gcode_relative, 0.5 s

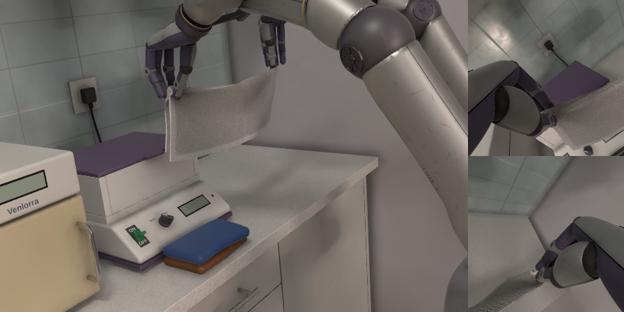R 544 -330 1227, 4 -9 -100, 44 -89 10, 0, tips 15 44 138, 23 58 139, 5 57 139, -12 52 134. L 625 10 1221, 23 -9 -97, -90 35 -25, 2, tips 17 -43 137, 23 -62 139, 5 -62 138, -12 -55 134. Camera 104 892 1368, 40 -87 -27, -91 -39 -10

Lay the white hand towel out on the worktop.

T1 G91 G1 X-13.4 Y-23.1 Z-9.2 A0.5 B0.1 C0.0 S0.0
T2 G91 G1 X-13.0 Y-22.8 Z-8.9 A0.0 B0.7 C-0.9 S0.0
